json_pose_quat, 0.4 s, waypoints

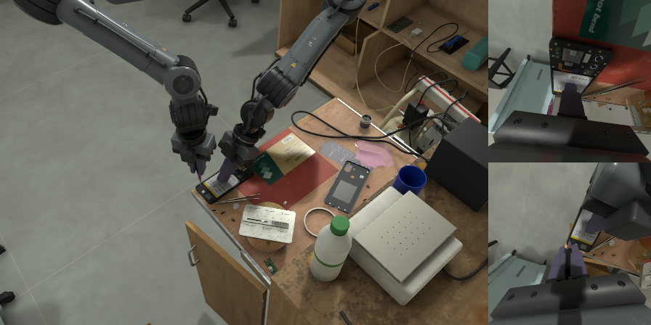R 498 9 834, 0 1 -100, 55 84 1, 11. L 504 71 775, 24 -51 -82, 90 43 0, 0. Camera 1137 -33 1696, -58 15 -80, 26 97 -1
{"right": {"position": [0.498, 0.009, 0.834], "rotation": [0.001, -0.284, -0.959, -0.003], "gripper": 0.011}, "left": {"position": [0.504, 0.071, 0.775], "rotation": [0.251, 0.511, 0.806, -0.160], "gripper": 0.000}}

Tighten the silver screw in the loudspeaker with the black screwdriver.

{"right": {"position": [0.497, 0.008, 0.829], "rotation": [0.001, -0.641, -0.768, -0.001], "gripper": 0.000}, "left": {"position": [0.503, 0.071, 0.773], "rotation": [0.249, 0.511, 0.807, -0.160]}}
